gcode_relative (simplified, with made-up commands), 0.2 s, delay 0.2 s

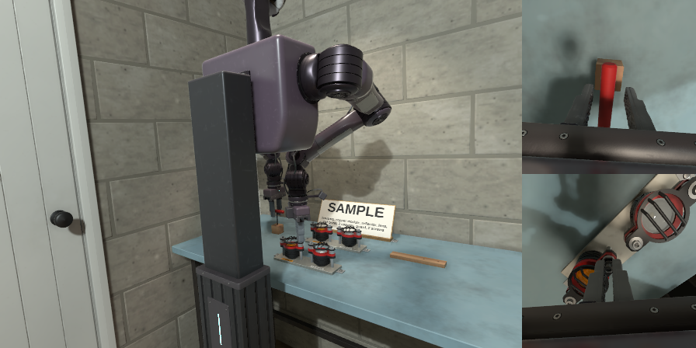R 239 32 88, 0 0 -100, -63 -77 0, 8. L 456 314 93, 0 -1 -100, -100 -1 0, 38. Base. Camera -600 -561 439, 74 67 -11, 66 -75 -7

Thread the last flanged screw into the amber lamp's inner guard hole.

T1 G91 G1 X0.3 Y0.7 Z-0.5 A-0.2 B-0.4 C-24.0 S7.4
T2 G91 G1 X0.3 Y0.0 Z-12.8
